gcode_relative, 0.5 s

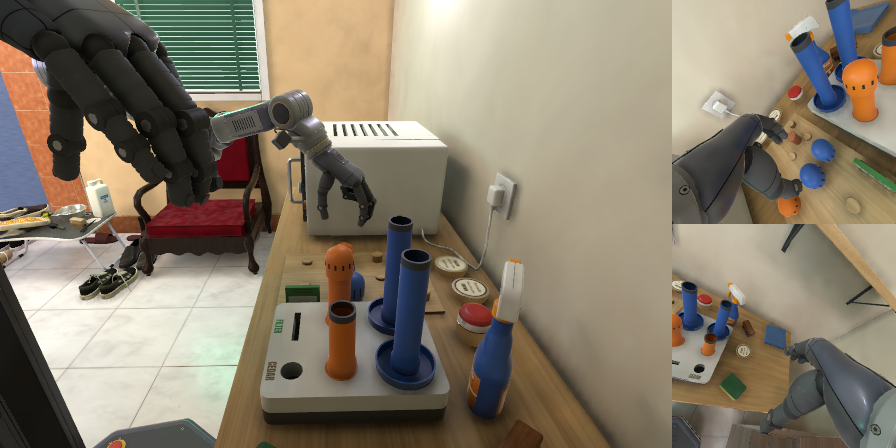R 290 -270 413, 0 0 -100, 90 -44 0, 96, tips 15 -12 123, 21 106 124, 4 106 125, -13 107 122, -28 104 102. L 533 124 184, 0 -1 -100, -86 51 -1, 65, tips 15 -7 124, 23 -87 125, 7 -87 126, -10 -40 66, -22 -39 59. Base. Camera 384 -543 488, 18 89 -43, 98 -20 0

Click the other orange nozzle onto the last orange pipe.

T1 G91 G1 X0.0 Y0.3 Z0.1
T2 G91 G1 X21.9 Y88.2 Z-61.5 A-0.2 B0.3 C2.6 S65.1
